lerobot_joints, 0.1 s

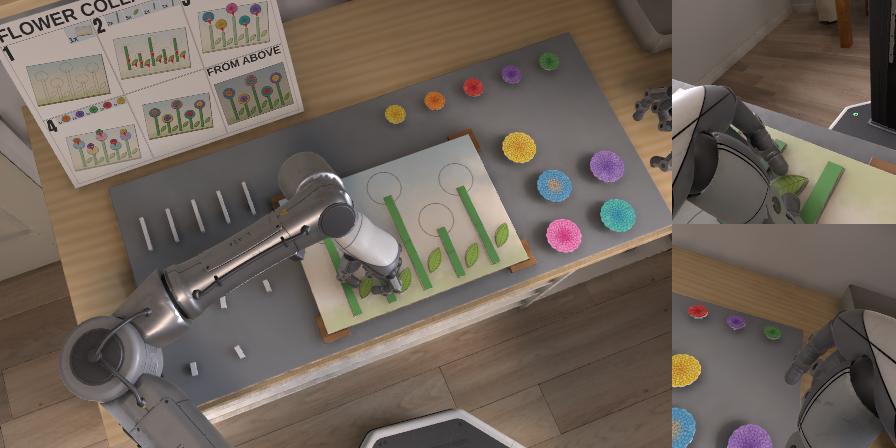R joints 62 99 -54 107 -83 52 -142, 568 -368 160, 2 28 -96, 100 -9 0, 40, tips 13 12 129, 16 89 130, 7 47 80, -11 44 72. L joints 73 52 -63 111 125 -80 -44, 475 92 31, -24 14 -96, 51 86 0, 8, tips 17 -33 122, 19 -68 124, 7 -47 77, -11 -44 68. Torso joints 574. Base. Camera 250 194 1089, 31 -7 -95, -24 -97 0
{"right_j1.pos": 61.6, "right_j2.pos": 99.4, "right_j3.pos": -53.7, "right_j4.pos": 107.1, "right_j5.pos": -83.3, "right_j6.pos": 52.3, "right_j7.pos": -141.9, "right_grip.pos": 38, "right_thumb_x.pos": 12.8, "right_thumb_y.pos": 12.4, "right_thumb_z.pos": 128.9, "right_index_x.pos": 16.5, "right_index_y.pos": 89.2, "right_index_z.pos": 130.4, "right_middle_x.pos": 6.6, "right_middle_y.pos": 47.1, "right_middle_z.pos": 80.4, "right_ring_x.pos": -11.0, "right_ring_y.pos": 43.5, "right_ring_z.pos": 71.6, "left_j1.pos": 73.5, "left_j2.pos": 51.6, "left_j3.pos": -62.8, "left_j4.pos": 111.0, "left_j5.pos": 125.2, "left_j6.pos": -79.6, "left_j7.pos": -43.7, "left_grip.pos": 7, "left_thumb_x.pos": 16.8, "left_thumb_y.pos": -33.4, "left_thumb_z.pos": 122.3, "left_index_x.pos": 18.5, "left_index_y.pos": -67.6, "left_index_z.pos": 123.7, "left_middle_x.pos": 7.2, "left_middle_y.pos": -46.6, "left_middle_z.pos": 77.4, "left_ring_x.pos": -10.8, "left_ring_y.pos": -44.1, "left_ring_z.pos": 68.5, "t1.pos": 574.0, "forward.pos": 0.0, "left.pos": 0.0, "turn_left.pos": 0.0}

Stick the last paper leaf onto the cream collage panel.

{"right_j1.pos": 61.6, "right_j2.pos": 99.4, "right_j3.pos": -53.7, "right_j4.pos": 107.1, "right_j5.pos": -83.2, "right_j6.pos": 52.4, "right_j7.pos": -141.9, "right_grip.pos": 39, "right_thumb_x.pos": 12.6, "right_thumb_y.pos": 11.6, "right_thumb_z.pos": 128.5, "right_index_x.pos": 15.6, "right_index_y.pos": 89.1, "right_index_z.pos": 130.0, "right_middle_x.pos": 6.6, "right_middle_y.pos": 46.9, "right_middle_z.pos": 80.8, "right_ring_x.pos": -10.9, "right_ring_y.pos": 43.5, "right_ring_z.pos": 71.9, "left_j1.pos": 73.7, "left_j2.pos": 51.7, "left_j3.pos": -62.6, "left_j4.pos": 111.0, "left_j5.pos": 125.5, "left_j6.pos": -79.8, "left_j7.pos": -43.7, "left_grip.pos": 9, "left_thumb_x.pos": 17.1, "left_thumb_y.pos": -33.1, "left_thumb_z.pos": 122.4, "left_index_x.pos": 17.5, "left_index_y.pos": -69.5, "left_index_z.pos": 123.7, "left_middle_x.pos": 7.1, "left_middle_y.pos": -46.6, "left_middle_z.pos": 77.5, "left_ring_x.pos": -10.8, "left_ring_y.pos": -44.1, "left_ring_z.pos": 68.6, "t1.pos": 574.0, "forward.pos": 0.0, "left.pos": 0.1, "turn_left.pos": 0.0}
